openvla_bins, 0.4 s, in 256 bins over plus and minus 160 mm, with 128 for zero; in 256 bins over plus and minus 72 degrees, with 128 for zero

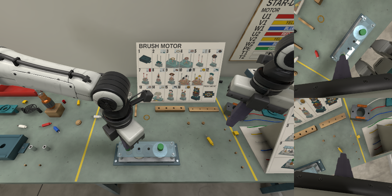R 290 82 435, 0 67 74, 87 37 -34, 0. L -68 161 438, 0 67 74, 71 52 -48, 0. Base. Head 0 48. Camera 532, 0 -67 -74

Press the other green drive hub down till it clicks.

128 128 128 128 128 128 0 128 134 135 128 128 128 0 128 128 128 128 128
